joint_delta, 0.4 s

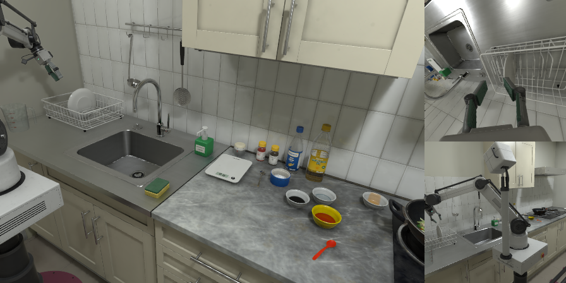R joints -45 40 105 -30 99 48, 647 439 1164, 23 -46 -86, 16 89 -44, 40. Torso joints 370. Base. Camera -351 -1033 1571, 81 39 -44, 46 -89 6

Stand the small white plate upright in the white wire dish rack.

R484474495503510514500 B500500500
